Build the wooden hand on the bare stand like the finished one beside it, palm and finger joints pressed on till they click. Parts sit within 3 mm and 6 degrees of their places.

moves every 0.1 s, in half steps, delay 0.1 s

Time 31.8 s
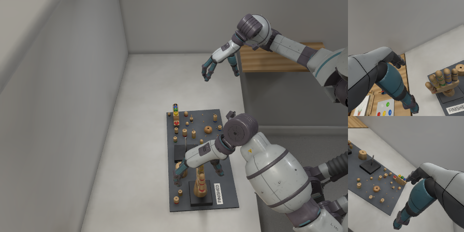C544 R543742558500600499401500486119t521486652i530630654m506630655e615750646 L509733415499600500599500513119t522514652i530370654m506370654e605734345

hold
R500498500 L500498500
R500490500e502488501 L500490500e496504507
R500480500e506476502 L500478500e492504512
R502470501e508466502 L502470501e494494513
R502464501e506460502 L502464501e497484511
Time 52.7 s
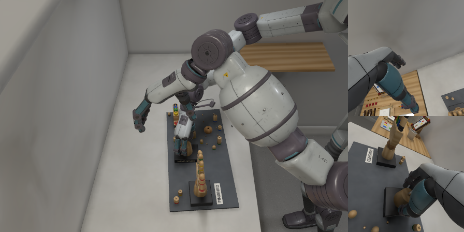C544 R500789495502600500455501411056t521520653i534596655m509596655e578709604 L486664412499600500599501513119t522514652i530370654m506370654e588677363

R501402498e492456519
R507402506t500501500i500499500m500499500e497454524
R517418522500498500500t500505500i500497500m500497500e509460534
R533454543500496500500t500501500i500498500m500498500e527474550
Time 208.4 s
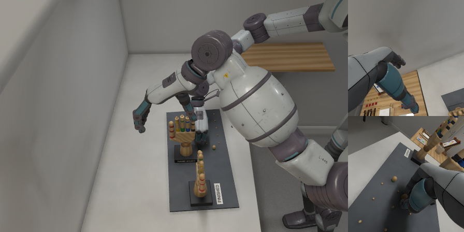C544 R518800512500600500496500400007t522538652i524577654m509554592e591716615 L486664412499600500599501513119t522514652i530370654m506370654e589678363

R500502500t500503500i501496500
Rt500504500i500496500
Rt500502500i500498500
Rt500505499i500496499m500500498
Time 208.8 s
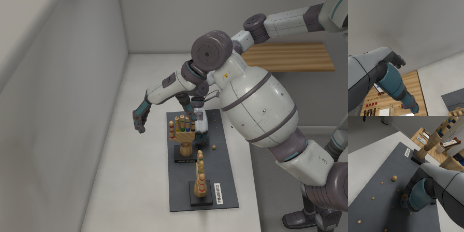C544 R518801512500600500496500400004t522540653i524574655m509554593e591716615 L486664412499600500599501513119t522514652i530370654m506370654e589678363

Rt501511496i502490496m500499496
R500498500t501515495i502486495
R497484503t501513496i502487495m500500496
R491466508t501512497i502488496m500500496
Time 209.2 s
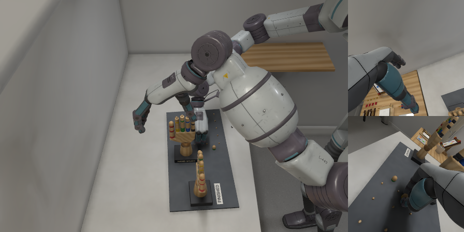C544 R518799512500600500496500400001t521542652i524573654m509553589e591715615 L486664412499600500599501513119t522514652i530370654m506370654e589678363

R473454521t501511497m500500496
R454448534i502489497m500500496
R440438539m500500496
R437428536m500500496e478466498
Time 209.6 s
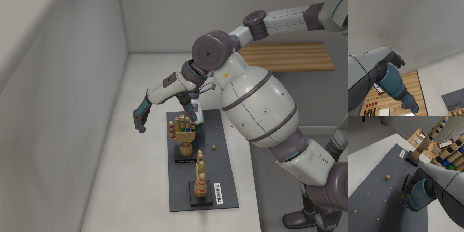C544 R511790517500600500496500400001t521542653i525573655m509554584e590712616 L486664412499600500599501513119t522514652i530370654m506370654e589678363

R439416523t501510497m500500496e473462494
R444410514500500500500e469462491
R451408502500498500500m500501498e469466486
R454404493e466464481
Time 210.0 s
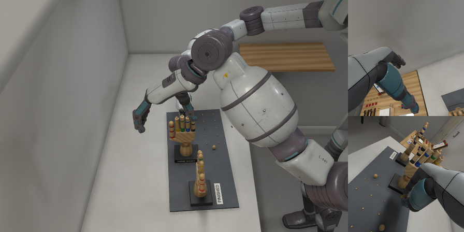C544 R499773522500600500496500400001t521542653i525573655m509554580e585705615 L486664412499600500599501513119t522514652i530370654m506370654e589678363

R458402479i501490496m500502499e465464479
R465402471e464464475
R475408459e464468473
R481406446e464466468
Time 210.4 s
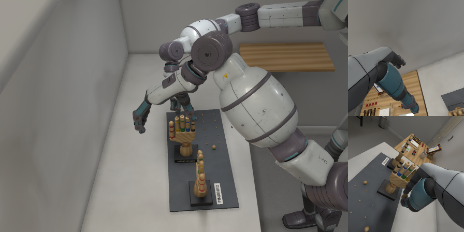C544 R491753517500600500497500400002t521542653i524573654m509556579e578698611 L486665412500600500599500513119t522514652i530370654m506370654e589678363

R490418434e465472464
R500430425e465476463 L500502500
R508452423e471484464
R513476427e478494468
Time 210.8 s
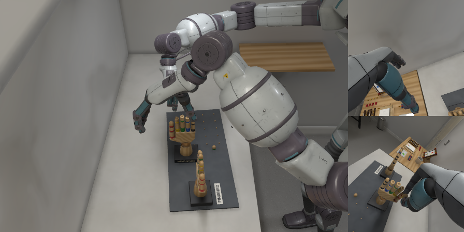C544 R489736503499600500497500400002t521542653i524573654m509556579e570692604 L486664412499600500599501513119t522514652i530370654m506370654e589678363

R510504453498498501500
R506522481
R501520498
hold
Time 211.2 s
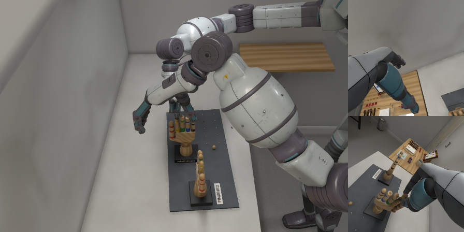C544 R491737495499600500498500400002t521542653i524573654m509556579e568692599 L486664412499600500599501513119t522514652i530370654m506370654e589678363

hold
hold
R500502500
R500504500
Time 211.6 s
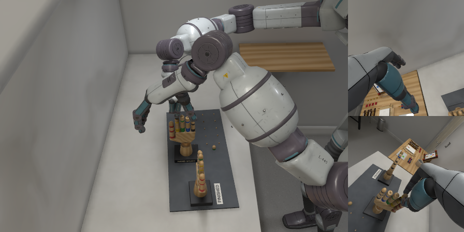C544 R491737495499600499498499400002t521542653i524573654m509556579e568693599 L486664412499600500599501513119t522514652i530370654m506370654e589678363

R501506502
R501506502
R500504500
R500504500
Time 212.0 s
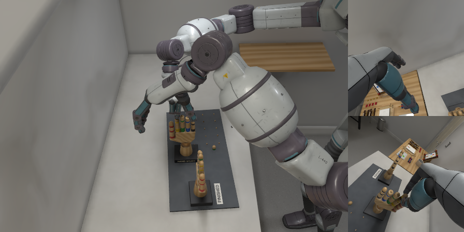C544 R491738495499600499498499400002t521542653i524573654m509556579e568693599 L486664412499600500599501513119t522514652i530370654m506370654e589678363

R500506500
R500506500
R500506500
R500506500
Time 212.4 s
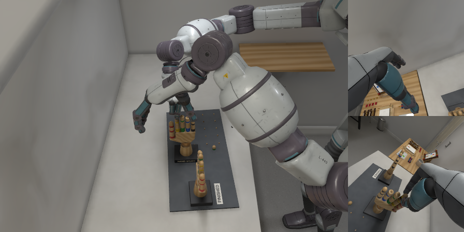C544 R491739495499600499498499400002t521542653i524573654m509556579e568694599 L486664412499600500599501513119t522514652i530370654m506370654e589678363

R500500500
hold
hold
hold
hold
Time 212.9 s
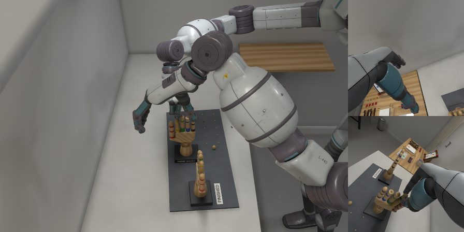C544 R491739495499600499498499400002t521542653i524573654m509556579e568694599 L486664412499600500599501513119t522514652i530370654m506370654e589678363

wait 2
R500502500t503516495i503484494
R500506500t503518495i503482494
R500508500t502518494
R500512500t502518494i503481493
R500514500i503481493
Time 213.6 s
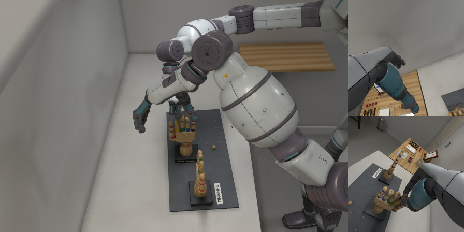C544 R491740495499600499498499400002t522543653i524573654m509556579e568694599 L486664412499600500599501513119t522514652i530370654m506370654e589678363

R500516500
R500516500
R500520500
R498520499
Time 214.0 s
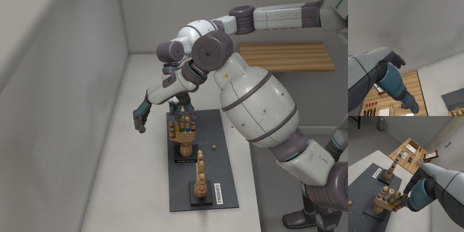C544 R491741495499600499498499400001t521543652i524573654m509556579e568694599 L486664412499600500599501513119t522514652i530370654m506370654e589678363

R500518500
hold
R498502499 L496502499
hold
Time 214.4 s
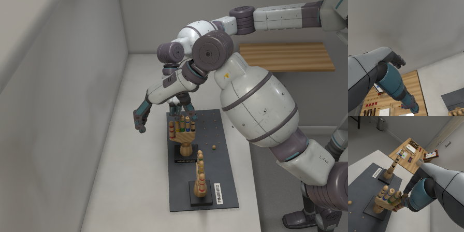C544 R491741495499600499498499400001t521543652i524573654m509556579e569695599 L486664412499600500599501513119t522514652i530370654m506370654e589678363

hold
R500502500
hold
hold
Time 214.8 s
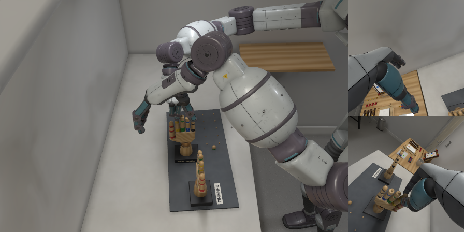C544 R491741495499600499498499400002t521542652i524573654m509556579e568695599 L486664412499600500599501513119t522514652i530370654m506370654e588678363

R500504500t502511497i502489496
Rt500502500i500498500
Rt500499500i500501500
hold
Rt500499500
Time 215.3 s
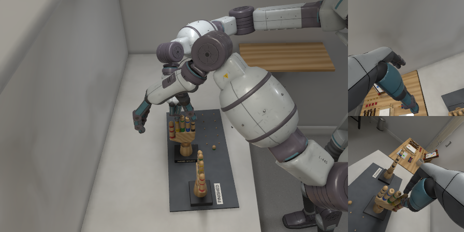C544 R491741495499600499498499400004t521541653i524575655m509556579e568695599 L486664412499600500599501513119t522514652i530370654m506370654e589678363

R500502500i500501500
Rt501498500i500502500
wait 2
Rt500499500i500501500m500498504
R500490500t499498500i499503500m500497506
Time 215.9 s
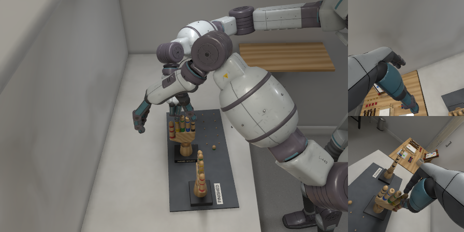C544 R491741495499600499498499400008t522539653i524577654m509556579e568695599 L486664412499600500599501513119t522514652i530370654m506370654e589678363

R500462500m500499509
R502442509t500497500i499504500m500500507
R507446531t500496500i499503500 L502500501
R514474556501502498500m500500503
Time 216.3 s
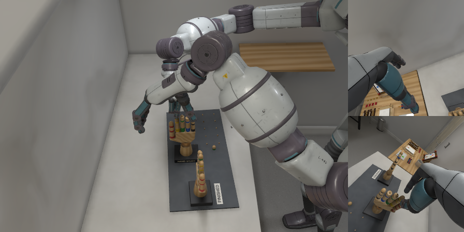C544 R491733496499600499498499400011t521536653i523581655m509554588e569691601 L486664412499600500599501513119t522514652i530370654m506370654e589678363

R518514580i500501500m500500503e537496557
R521550592
R521570590m499501502
R520580581
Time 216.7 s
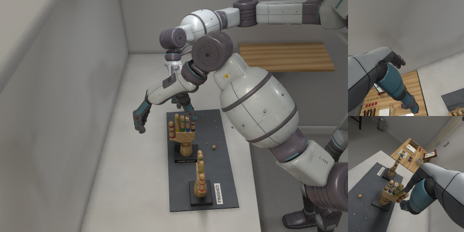C544 R494735510499600500497499400014t521533653i523582655m509553591e575691610 L486664412499600500599501513119t522514652i530370654m506370654e589678363

R517586576502500499500
R517590570m500500501
R515592567e538520532
R516594565500502500500e536518527
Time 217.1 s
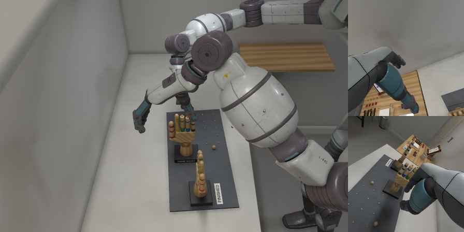C544 R498753527500600500497500400015t521533653i523583655m508554593e585697619 L486664412499600500599501513119t522514652i530370654m506370654e589678363

R513598562e534522520
R513600556
R512606545
R509602532502502499500
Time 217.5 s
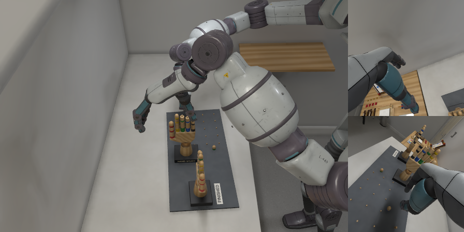C544 R502776541500600499496499400015t521533653i523583655m508554593e593704624 L486664412499600500599501513119t522514652i530370654m506370654e589678363

R503584518
R502560507
R501530502
hold
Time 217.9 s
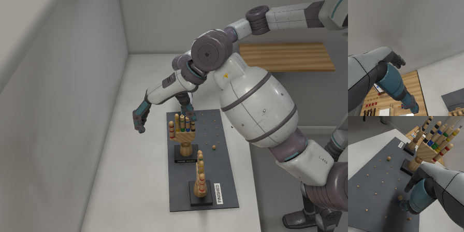C544 R502792544501600500495500400015t521533653i523583655m508554593e594710622 L486664412499600500599501513119t522514652i530370654m506370654e589678363

hold
hold
R498512491e493500494
R497520482i500499500e489506488
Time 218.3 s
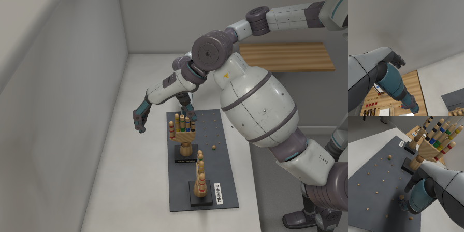C544 R503792544500600500495501400015t521533653i523583655m508554593e594709622 L486664412499600500599501513119t522514652i530370654m506370654e589678363

R496524484t501501500e491510487
R499526496t501505499i501495499m500500498
R499524502t500502500i500498500m500501500
R502522501t500503501i500497501
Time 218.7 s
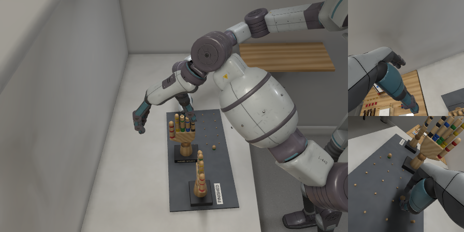C544 R502797542500600501495501400013t522535653i523581654m508554593e593711620 L486665412499600500599501513119t522514652i530370654m506370654e589678363

R502518501i500498501m500500501
R500510500t500503500i501495500
Rt500505500i501494500
Ri500494500
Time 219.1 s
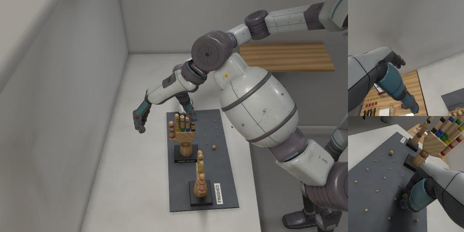C544 R502800542500600500495500400008t522538653i524577655m508554593e593713619 L486664412499600500599501513119t522514652i530370654m506370654e589678363

R500502500t499504500i500495500
Rt500503499i500496499
R500502500t501509497i502490496m500500497
Rt502515495i503484494m500499496
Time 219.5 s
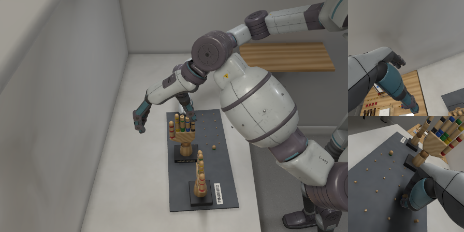C544 R502800542500600500495500400003t521540654i524573656m508554593e593713618 L486664412499600500599501513119t522514652i530370654m506370654e589678363

R500496500m500500496
R500470500t501514496i502486496m500500496
R501438498t501513496i502487495m500500496
R498408491i502487496m500500496
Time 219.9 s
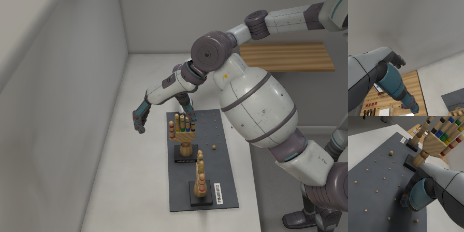C544 R502799542500600501495501400002t521541653i524572655m508554588e593712619 L486665412499600500599501513119t522514652i530370654m506370654e589678363

R501394484500498500500t502512497i502488496m500500496e494456521
R500390473m500500496e489454516
R500392466m500500496e485460508
R499396456m500500497e482466499
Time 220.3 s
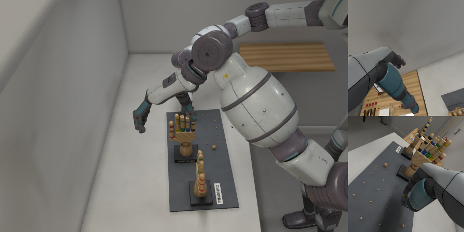C544 R502778539500600501496501400002t521541653i525572655m508554583e592704623 L486664412499600500599501513119t522514652i530370654m506370654e589678363

R501400448498498499500m500501497e476472491
R500404437e471474485
R500410431e465476477
R498416422
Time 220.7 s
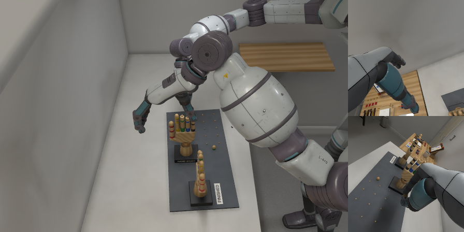C544 R502756528499600500497500400002t521541653i525572655m509555579e588697622 L486664412499600500599501513119t522514652i530370654m506370654e589678363

R497420418
R499428412498498499500
R500438408
R500456410e455486449
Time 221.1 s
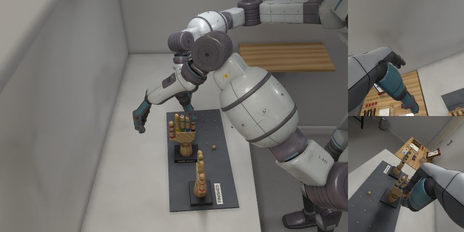C544 R502740511500600500497500400002t521541653i525572655m509555579e579694615 L486664412499600500599501513119t522514652i530370654m506370654e589678363

R499476418
R499504448
R499524475
R499524496
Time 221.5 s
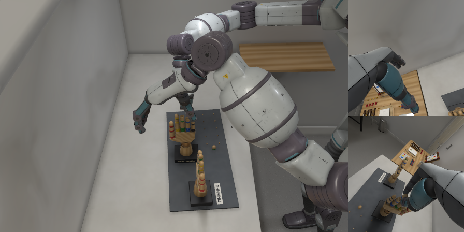C544 R502735495500600500498500400002t521541653i525572655m509555579e572693605 L486665412499600500599501513119t522514652i530370654m506370654e589678363

hold
hold
hold
hold
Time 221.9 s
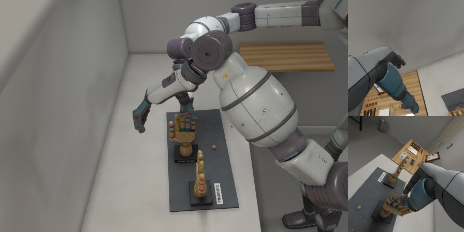C544 R502737494500600500498500400002t521541653i525572655m509555579e572694605 L486664412499600500599501513119t522514652i530370654m506370654e589678363

hold
R500502500
R500504500
R502506501
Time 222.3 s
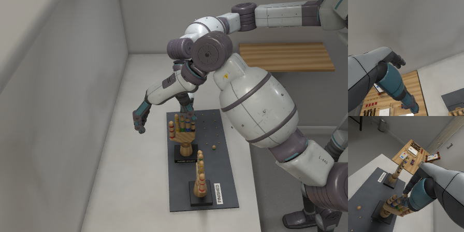C544 R502737494500600500498500400002t521541653i525572655m509555579e572694605 L486664412499600500599501513119t522514652i530370654m506370654e589678363

R500506500
R500504500
R500504500
R500504500
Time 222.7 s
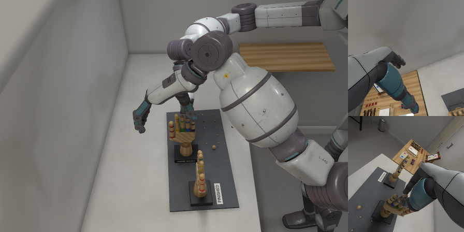C544 R502738494500600500498500400002t521541653i525572655m509555579e572694605 L486664412499600500599501513119t522514652i530370654m506370654e589678363

R500504500
R500504500
R500506500
R500506500
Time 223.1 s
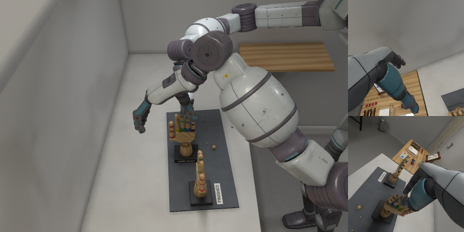C544 R502739494500600500498500400002t521541653i525572655m509555579e572695605 L486664412499600500599501513119t522514652i530370654m506370654e589678363

R500500500t503511497i501489496m500501500
R500498500
hold
hold
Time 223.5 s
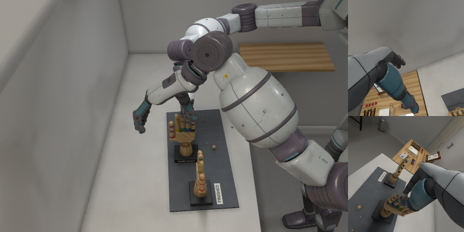C544 R502739494500600500498500400003t522541653i524572655m509556579e572695605 L486665412499600500599501513119t522514652i530370654m506370654e589678363

hold
hold
R500500500t503516495i503484495
R500504500501498498500t503520493i504481493
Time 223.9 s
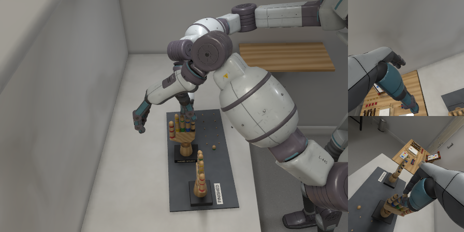C544 R502739494500600500498500400003t522541653i524573655m509556579e572695605 L486664412499600500599501513119t522514652i530370654m506370654e589678363

R500508500i503480493
R500510500
R500512500
R500514500
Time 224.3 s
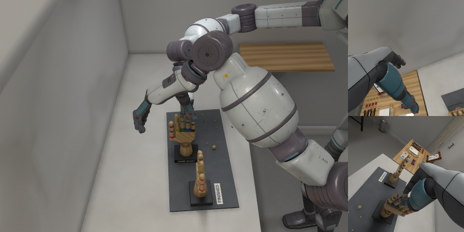C544 R502739494500600500498500400002t522542653i524572655m509556579e572695604 L486664412499600500599501513119t522514652i530370654m506370654e589678363

R500516500
R500518500
R500518500
R500518500
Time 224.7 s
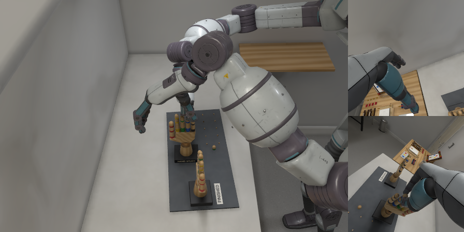C544 R502741494500600500498500400002t522542653i524572655m509556579e572696604 L486665412499600500599501513119t522514652i530370654m506370654e589678363

R500520500
R498500499 L498502499
Rt502520494i504480492
R498502499
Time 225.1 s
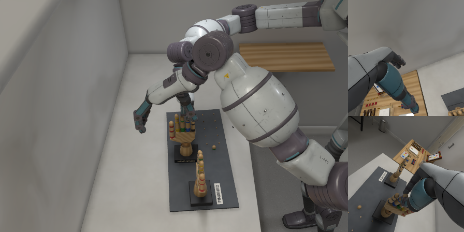C544 R502740494500600500498500400002t522542653i524572655m509556579e572696604 L486665412499600500599501513119t522514652i530370654m506370654e589678363

hold
hold
hold
Rt501516495i501485495
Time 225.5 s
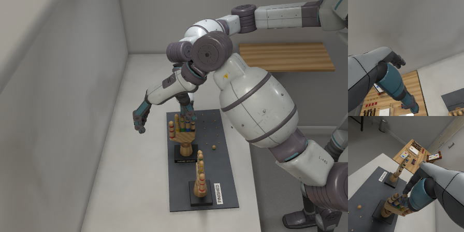C544 R502740494500600500498500400002t522541653i526571655m509556579e572696604 L486664412499600500599501513119t522514652i530370654m506370654e589678362

Rt500505499i500495499
Rt501500500i501500500
Rt501499500i501500500
R500504500i501501500
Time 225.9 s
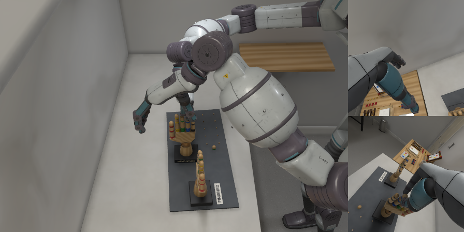C544 R502740494500600500499500400004t521540653i526573655m509556579e572696604 L486664412499600500599501513119t522514652i530370654m506370654e589678363

Rt501499500
Rt500498499i499503499
Rt500496499i499504499
Rt500497500
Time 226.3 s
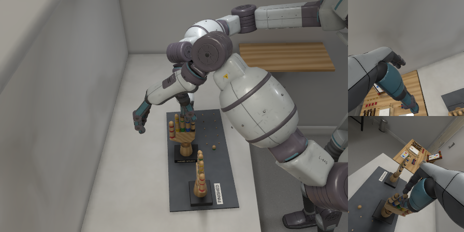C544 R502741494500600500499500400007t522538653i526574655m509556579e572696604 L486665412499600500599501513119t522514652i530370654m506370654e589678362

Rt500499500i499503500m500499505
R500496500t500500501i499503501m500500507
R500476500i499502500m500500507
R504456501i499501500m500501505
